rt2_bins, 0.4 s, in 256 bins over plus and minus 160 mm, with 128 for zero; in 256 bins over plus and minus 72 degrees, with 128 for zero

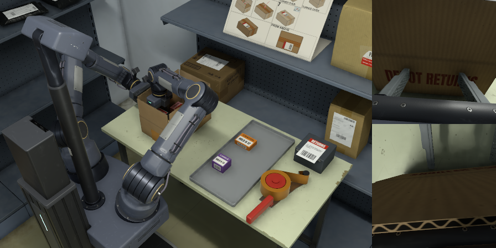R 434 93 77, 0 10 -99, 100 0 0, 68. L 487 165 77, 1 -97 -24, -100 -1 -1, 90. Base. Camera -490 -941 1218, 54 52 -66, 66 -75 -5

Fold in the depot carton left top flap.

0 128 127 128 128 128 128 96 128 128 128 128 128 128 45 128 128 128
